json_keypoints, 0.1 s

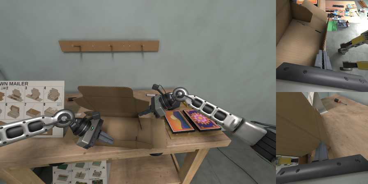R 506 -54 1008, 17 80 -57, 98 -20 0, 0. L 415 95 937, 3 -68 -73, -98 14 -17, 3. Base. Camera 130 -7 1331, 88 -7 -47, -8 -100 0
{"right": {"points": [486.4, -150.2, 1077.1, 496.5, -51.9, 1008.4, 516.1, -55.8, 1008.5]}, "left": {"points": [412.0, 175.9, 1025.2, 404.3, 96.1, 935.2, 426.4, 93.0, 939.0]}, "base": [0.0, 0.0, 0.000]}

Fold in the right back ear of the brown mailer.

{"right": {"points": [486.7, -148.2, 1074.9, 495.9, -49.9, 1006.0, 515.5, -53.7, 1006.0]}, "left": {"points": [412.8, 172.9, 1019.8, 407.5, 93.7, 929.2, 427.0, 91.1, 932.6]}, "base": [0.0, -0.1, 0.000]}
